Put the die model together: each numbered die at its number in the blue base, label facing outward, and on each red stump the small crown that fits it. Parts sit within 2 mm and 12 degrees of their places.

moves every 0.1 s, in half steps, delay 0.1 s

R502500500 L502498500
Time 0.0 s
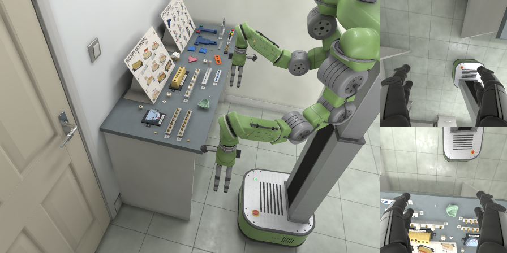C545 R568718563500600500485500401126t518426647i518574647m482574647r482426647e638683545 L539718408500600500515500599126t518574647i518426647m482426647r482574647e606683435

B503500499
B511502497
B521503494
B532505492
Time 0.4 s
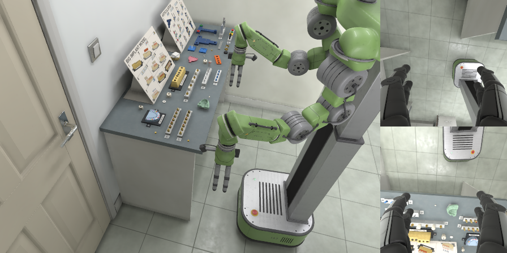C545 R567717564500600500484500401126t518426647i518574647m482574647r482426647e637683546 L537717409500600500515500599126t518574647i518426647m482426647r482574647e604683436

B541506489
B549507487
B554507485
B557508485
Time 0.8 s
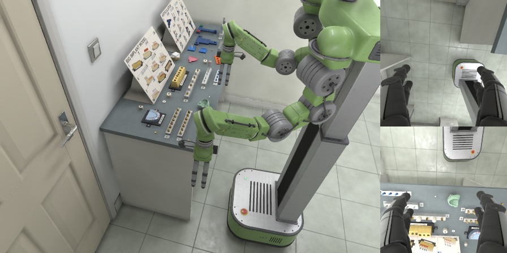C545 R551718567500600500481500402126t518426647i518574647m482574647r482426647e622683546 L516718413500600500519500598126t518574647i518426647m482426647r482574647e586683437

B557508485
B555508485
B550507486
B544506488
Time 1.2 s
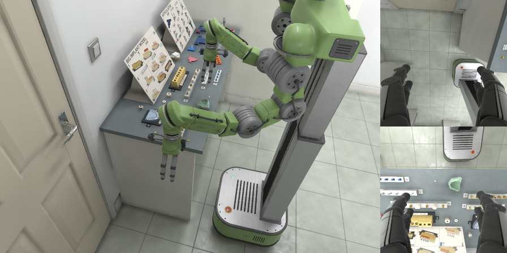C545 R528718573500600500476500403126t518426647i518574647m482574647r482426647e597683549 L486718420500600500523500597126t518574647i518426647m482426647r482574647e555683442

B536505490
B527504493
B516502496
hold
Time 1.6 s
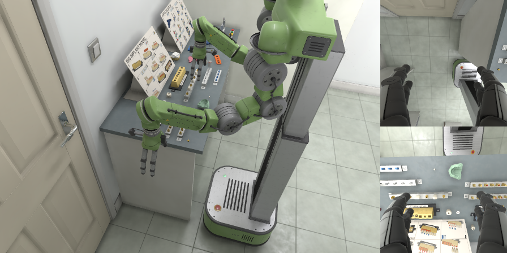C545 R518718576500600500474500403126t518426647i518574647m482574647r482426647e588683550 L473718424500600500525500597126t518574647i518426647m482426647r482574647e544683444

hold
hold
hold
hold
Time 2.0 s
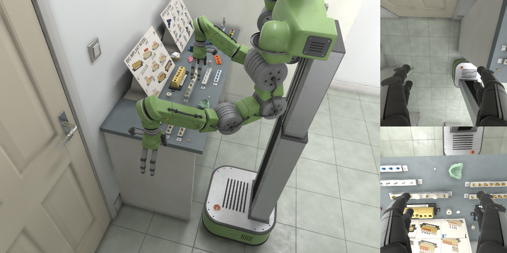C545 R520717576500600500474500403126t518426647i518574647m482574647r482426647e587683550 L474717424500600500525500597126t518574647i518426647m482426647r482574647e542683445

hold
hold
hold
hold
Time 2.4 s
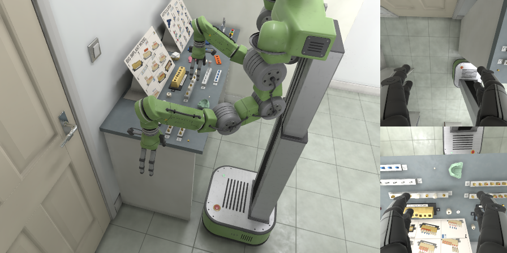C545 R518718576500600500474500403126t518426647i518574647m482574647r482426647e586683551 L472718424500600500526500597126t518574647i518426647m482426647r482574647e542683444

hold
R502508500e498508502 L502506500e498508500
R500524500e498524502 L500524500e498524500
R500540500e498540500 L500540502e498540500
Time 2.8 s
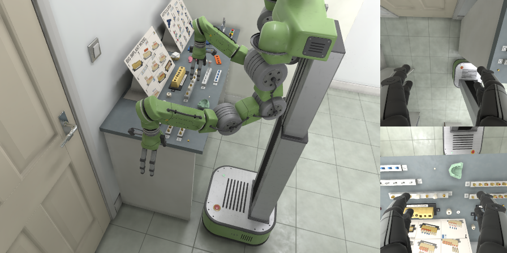C545 R519720576500600500474500403126t518426647i518574647m482574647r482426647e586685551 L473720424500600500525500597126t518574647i518426647m482426647r482574647e542685444

R500546500e500546500 L502546502e500548500
R502542500e500544500 L502542500e500544500
R504532501e500534500 L504532499e500534500
hold
